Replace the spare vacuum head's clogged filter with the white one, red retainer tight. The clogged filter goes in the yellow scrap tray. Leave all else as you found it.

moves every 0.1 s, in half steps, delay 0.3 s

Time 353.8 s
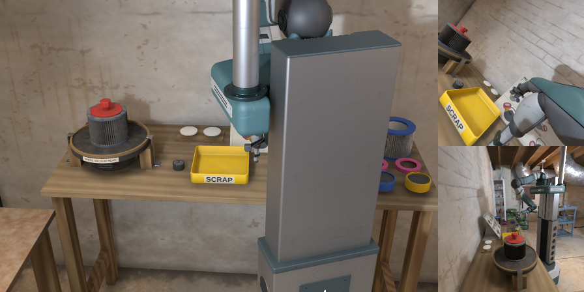C529 R525698606484588544479453586096t515488623i523605624m506606625e525602619

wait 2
Ri501500500
Ri502500500m501500500
Rm502500500
Rm502500500
hold
Ri501500500
hold
Rt500501500i500499500m500499500
R489492505497496499500t500511501i500485501m500488500
R469480515494490500500t500513501i500485501
R444464527491484499500t500514501i500487500m500488500
R420448537486478497500t500513500i500489500m500488500
R406438540483476494500t500513500i500489500m500488500
R400434541481478495500t500505500i500495500m500489500
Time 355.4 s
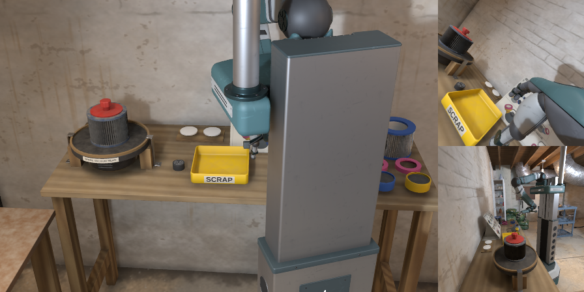C529 R522696607482589542476455586083t515497624i524593626m506597625e522597619

R398434541481480495500t500504500i500497500m500495500
R396434542483482494500m500499500
R396434542482484492500t500511499i500494499m500497499
R396434542482486492500t500503500i500498500
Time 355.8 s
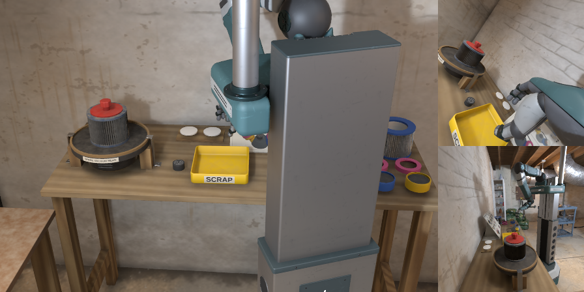C529 R503684615480594528461466586056t515511624i524581625m506583625e509566613

R398434541484488492500t500509499i500495500m500493499
R396436542484490492500t500497500i500502500m500500501
R394436543483490490500
R395436540483492490500
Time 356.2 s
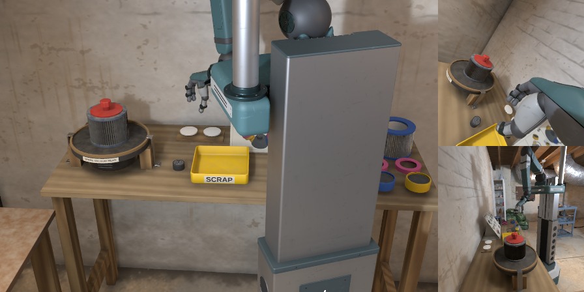C529 R481671624482598513449479584045t515518624i524577625m506579625e507537597

R397436539483492490500
R398436541485494489500
R396438542485494489500
R395438540485494489500
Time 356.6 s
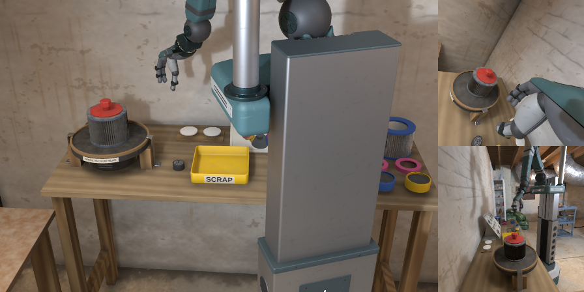C529 R459657633489599500442494582048t515516624i524579625m506578626e507525586

R395438540485496489500
R396438542487496488500
R400440541487496488500
R404440539487498490500
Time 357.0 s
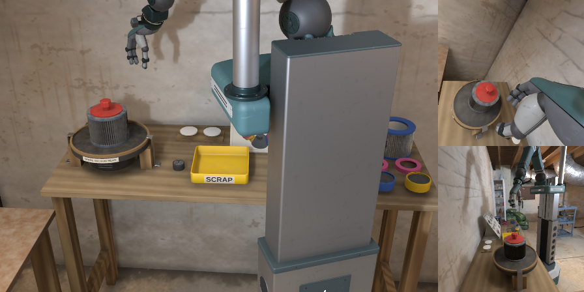C529 R437643642498599488439508579049t515515624i524579625m506579626e503527584

R418450533490498491500
R439462525493498494500
R465476514497500497500
R487488505
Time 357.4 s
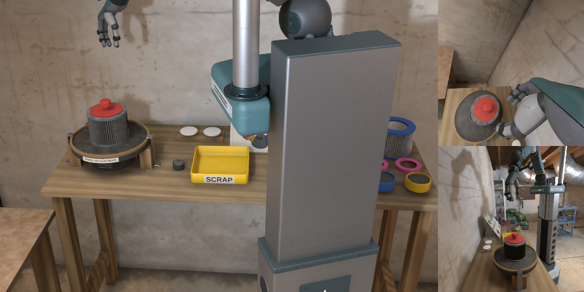C529 R416630650507597478438522576049t515515624i524579625m506579626e494540588

hold
hold
hold
R499502503
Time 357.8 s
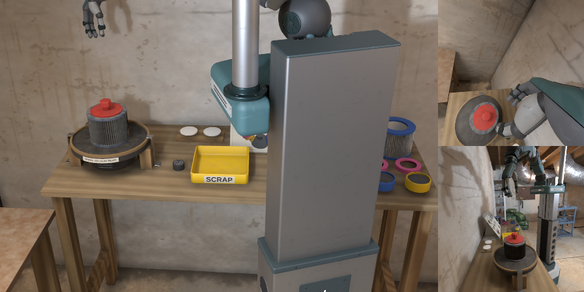C529 R407625653511596474439527574049t515515624i524579625m506579626e489552591

R501512502e500514500
R502526499e500528500
R500540500e500540500
R500550500e498544501
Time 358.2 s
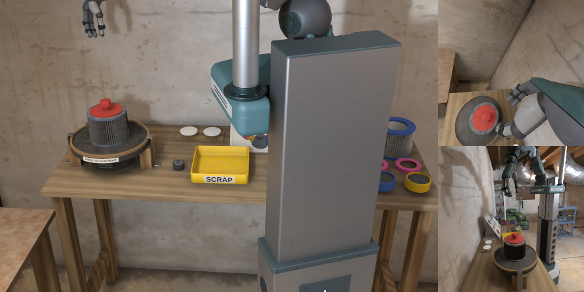C529 R407625653511596474439527574049t515515624i524579625m506579626e489552591

R500550500e500544500
R500546500e500544500
R500542500e500542500
R500540500e500540500
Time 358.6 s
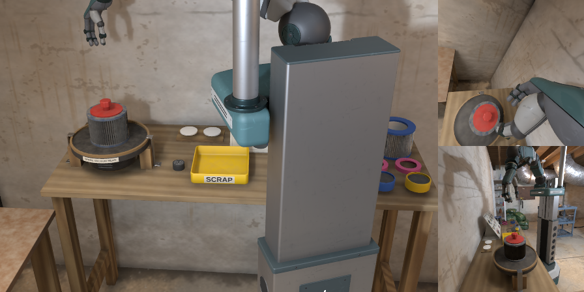C529 R407633653511596474439527574049t515515624i524579625m506579626e488560591

R502538499e500538500
R502540499e500540500
R500540500e500542500
R500540500e500542500
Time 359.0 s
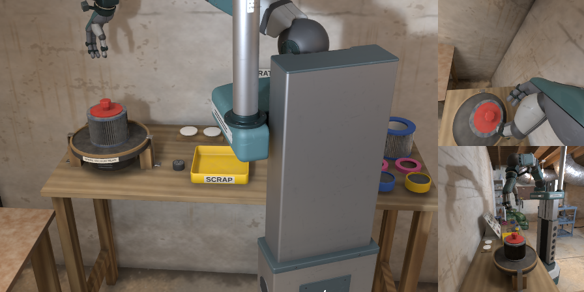C529 R407643653511596474439527574049t515515624i524579625m506579626e488569591

R500540500e500542500
R500536500e500542500
R501524502e502534499
hold
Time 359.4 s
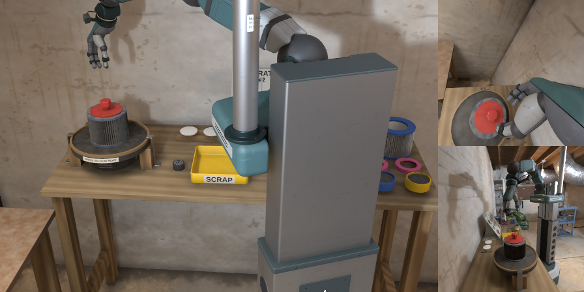C529 R407652653511596474439527574049t515515624i524579625m506579626e488578591

hold
hold
hold
hold
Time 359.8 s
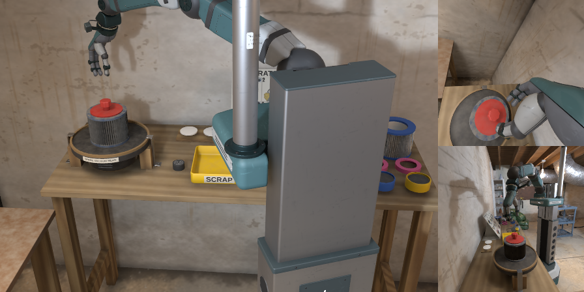C529 R407657654511596474439527574049t515515624i524579625m506579626e489585591

R502512499502510510500
R506522498504524520500
R509532496505536533500
R510540498505544543500t500501500m500499499
